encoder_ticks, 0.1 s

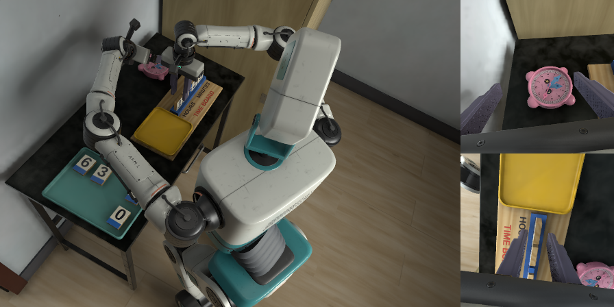R joints 105 18 -95 82 -76 92 -53, 493 -59 102, -1 0 -100, 90 44 0, 34. L joints 95 10 -98 49 -61 44 -28, 707 -51 111, 39 -61 -68, -84 -54 0, 124. Torso joints 199. Base. Camera -150 453 1072, 31 -45 -84, -61 -77 19
3237,2254,969,2977,1184,3091,1448,34,3129,2167,928,2610,1349,2548,1735,124,199,0,0,2048

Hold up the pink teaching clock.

3258,2248,983,2960,1200,3118,1442,34,3101,2112,921,2566,1337,2521,1740,124,199,0,0,2048
